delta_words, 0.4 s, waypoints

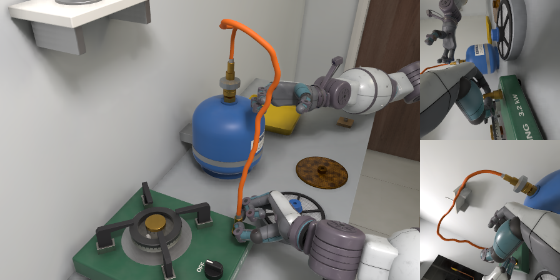R 170 415 776, -28 -14 -95, -96 0 28, 65, tips 21 15 153, 30 101 154, 6 100 154. L 61 609 596, -86 45 24, -20 13 -97, 2, tips 22 -42 133, 27 -72 136, 8 -56 78. Base. Camera 700, 0 55 83, 100 -1 0

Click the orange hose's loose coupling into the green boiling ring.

R right 0t500500500i500500500m500499500 L up 3 near 1 tipright 1 open 3t500502500i500499500m500500500 B500500500
